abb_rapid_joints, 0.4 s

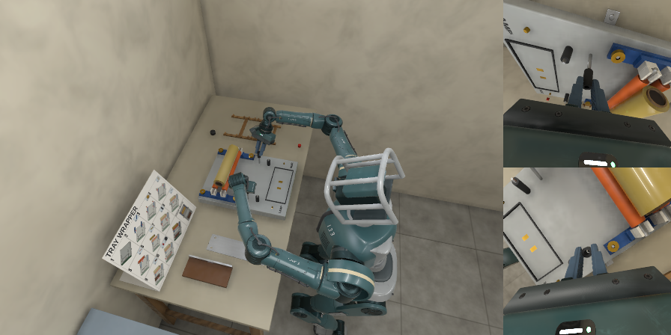R joints 94 70 -86 81 -69 84 -56, 507 -393 126, 17 40 -90, 92 -39 0, 16. L joints 98 -3 -93 61 -69 67 -29, 507 -159 126, 0 -45 -89, 100 0 0, 16. Torso joints 287. Base. Camera 210 626 1334, 20 -59 -78, -96 -26 -5
T_ROB_R: MoveAbsJ [93.7,69.6,-85.6,80.5,-68.8,83.6,-55.6], vmax, fine, tool0;
T_ROB_R: g_MoveTo 16.0;
T_ROB_L: MoveAbsJ [98.2,-2.9,-93.2,60.7,-68.6,67.3,-28.8], vmax, fine, tool0;
T_ROB_L: g_MoveTo 15.7;
Set_torso [286.6];
Set_base [0.0,0.0,0.0];

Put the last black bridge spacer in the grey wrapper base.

T_ROB_R: MoveAbsJ [91.3,70.0,-86.0,81.0,-69.0,81.0,-56.6], vmax, fine, tool0;
T_ROB_R: g_MoveTo 9.4;
T_ROB_L: MoveAbsJ [96.4,-2.8,-94.2,61.3,-69.8,65.5,-28.9], vmax, fine, tool0;
T_ROB_L: g_MoveTo 8.7;
